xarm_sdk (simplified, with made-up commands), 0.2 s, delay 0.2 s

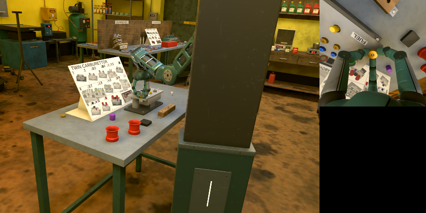R 460 335 109, 0 1 -100, -97 25 0, 20, tips 0 -19 152, 17 10 151, -14 8 152. Base. Camera -865 131 545, 94 7 -35, 10 -99 7
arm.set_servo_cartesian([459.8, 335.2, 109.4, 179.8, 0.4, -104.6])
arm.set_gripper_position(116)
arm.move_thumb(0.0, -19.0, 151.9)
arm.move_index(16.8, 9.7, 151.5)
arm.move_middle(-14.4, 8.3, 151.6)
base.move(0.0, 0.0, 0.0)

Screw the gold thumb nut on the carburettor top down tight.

arm.set_servo_cartesian([459.2, 335.7, 110.2, 179.9, 0.1, -158.0])
arm.set_gripper_position(28)
arm.move_thumb(0.0, -9.7, 148.1)
arm.move_index(6.4, 3.7, 146.5)
arm.move_middle(-3.4, 0.8, 145.6)
